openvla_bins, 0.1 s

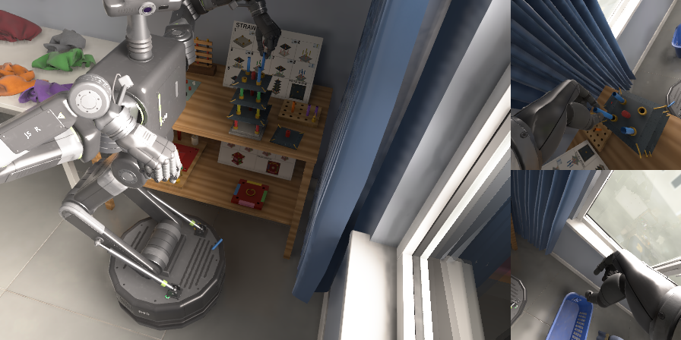R -206 13 816, -8 71 70, 98 16 -6, 23, tips 15 20 125, 15 73 125, 7 44 74, -10 40 66, -22 39 59. L 33 -429 1386, -8 71 70, -70 -54 47, 0, tips 15 -38 124, 16 -60 125, 7 -45 64, -10 -42 58, -22 -41 53. Base. Camera 1757, 8 -71 -70

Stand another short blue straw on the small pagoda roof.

128 128 128 128 128 128 62 128 128 128 128 128 128 128 128 128 128 128 128 128 128 128 128 129 130 126 129 126 1 128 128 128 128 128 128 128 128 128 128 128 128 128 128 128 128 128 128
